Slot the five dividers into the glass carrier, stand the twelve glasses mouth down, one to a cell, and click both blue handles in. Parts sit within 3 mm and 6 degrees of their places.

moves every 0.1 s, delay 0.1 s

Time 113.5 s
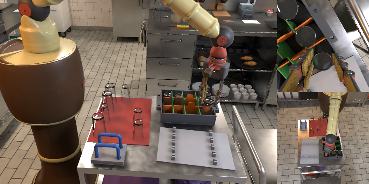C533 R575645464500600500582500443044e485525490

hold
hold
R500498502
R500499503
R499501502
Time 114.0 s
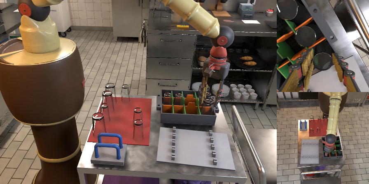C533 R576645465500600500582500443044e485526490

R499503501
hold
hold
R498499502
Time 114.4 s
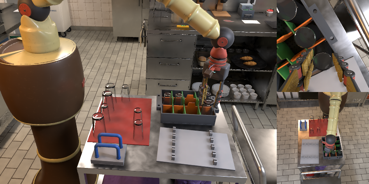C533 R576646465500600500582500443044e485527490

hold
R498499502500500500515
R498499501500500500508
R498498501
hold
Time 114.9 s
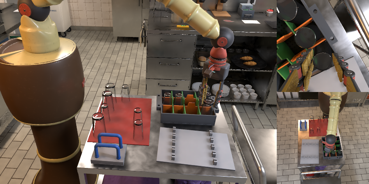C533 R576646465500600500582500443044e485527490

hold
hold
hold
hold
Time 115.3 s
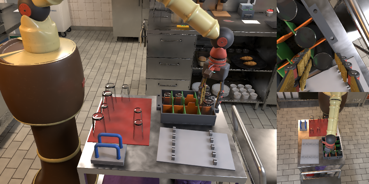C533 R576646465500600500582500443059e485526490

hold
R499498501
hold
hold
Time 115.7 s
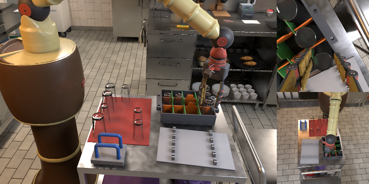C533 R576646465500600500582500443052e485526490

hold
R498490501
R497482501
R492472500
R483469499500500500493
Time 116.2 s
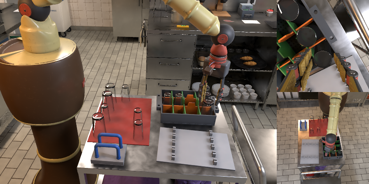C533 R575642465500600500582500443052e484524490

R468475497
R452488495
R439499493
R434502493
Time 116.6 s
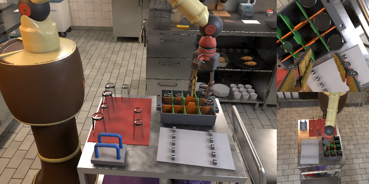C533 R561635463501600500582499443052e476510490

R431503492
R431504493
R431504492
R432503493
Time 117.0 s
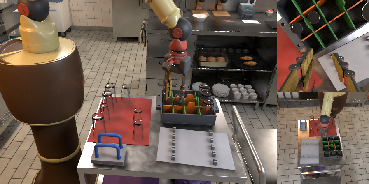C533 R533637459501600500582499443045e462496488

R436503493
R443502494
R454502496
R466501497
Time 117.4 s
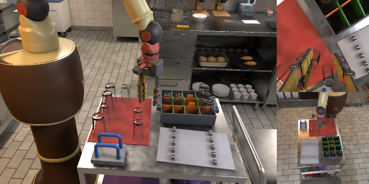C533 R508638456501600500582499443045e450488486

R477501498
R486500499
R491499500
R494498500
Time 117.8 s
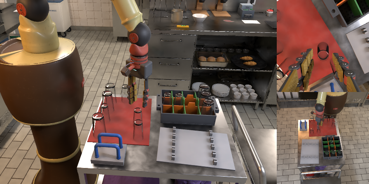C533 R500639455500600500582500443045e445485485

hold
hold
hold
hold
hold
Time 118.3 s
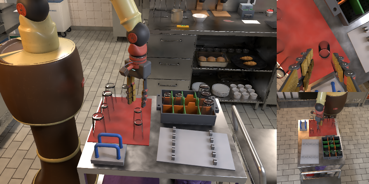C533 R499639455500600500582500443045e444485485

hold
R500499501
hold
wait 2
R499503500
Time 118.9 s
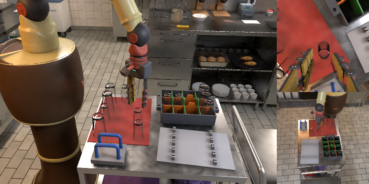C533 R499640455500600500582500443045e445485485

R500510500
R500517500
R500520500
R499516500
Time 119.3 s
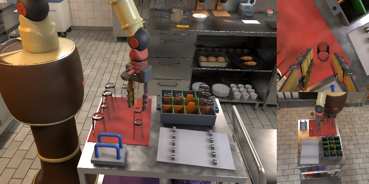C533 R500645455500600500582500443045e447488483

R499510500500500499481
R499504501
R498502502
hold
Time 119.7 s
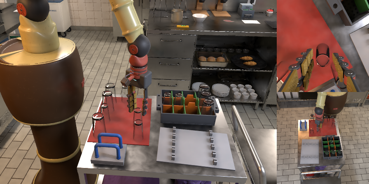C533 R500649454500600500582500443044e449491482

hold
hold
hold
hold
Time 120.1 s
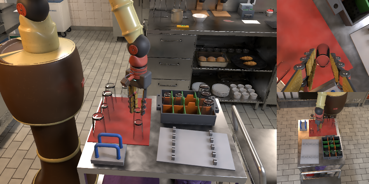C533 R500650455500600500582500443032e450492482

R499499501500500500491
hold
hold
R499491501
R499480501
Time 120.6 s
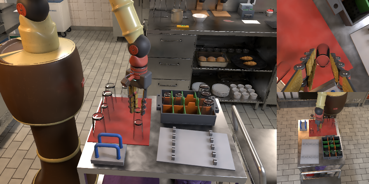C533 R500650455500600500582500443032e450492482

R502463503
R506452507
R517452518
R530460530
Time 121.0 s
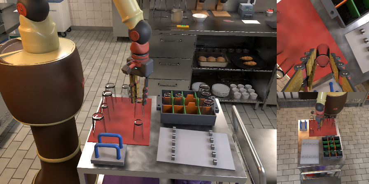C533 R502635456501600500582499443032e444484486

R542469540
R549475545
R550478547
R549477547
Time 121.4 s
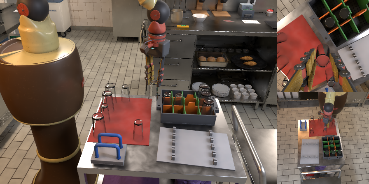C533 R519623472499600499582500443032e447480495

R548476546
R546478545
R541486540
R534497532
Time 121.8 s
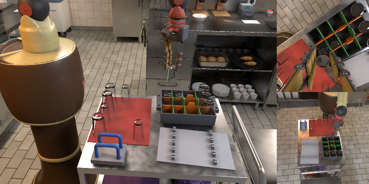C533 R539615491499600499582500443032e454482504

R522516521
R512530512
R503537504
R500532500
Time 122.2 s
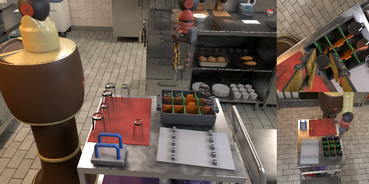C533 R548623499499600500582501443032e463489508

R498524499
R498515499
R498508500
R499503500
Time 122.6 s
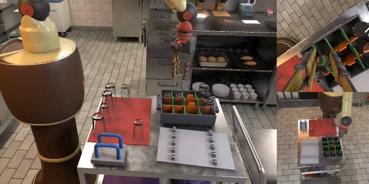C533 R548633499500600500582500443032e467495508

R499500500
hold
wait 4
R499498498
hold
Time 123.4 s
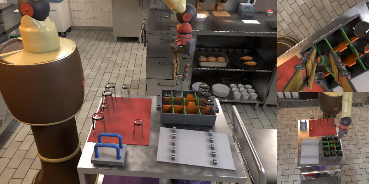C533 R548633499500600500582500443032e467495508

hold
hold
R498499500
R497501500
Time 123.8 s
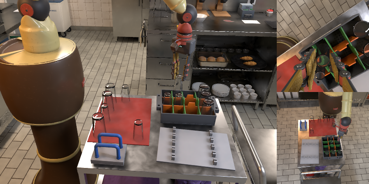C533 R548633499500600500582500443032e467495508

R497503500
R498506500
R499510500
R499515500
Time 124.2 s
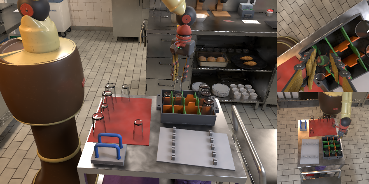C533 R547636499500600500582500443032e468496508

R499518500
R499519500
R499518500
R498517500
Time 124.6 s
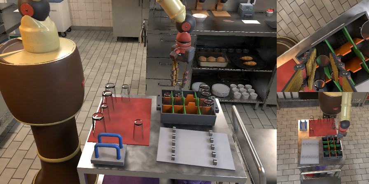C533 R548644499500600500582500443032e471501507

R499511500
R499505500
hold
hold
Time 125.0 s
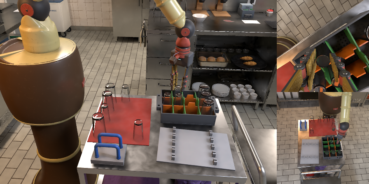C533 R548649499500600500582500443032e473504507

R498500500500500500514
R499499500500500500508
hold
hold
hold
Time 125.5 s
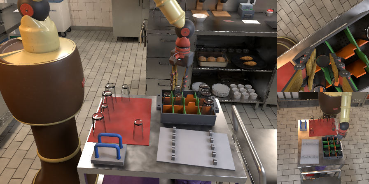C533 R548649499500600500582500443032e473504507

hold
hold
hold
R498490499
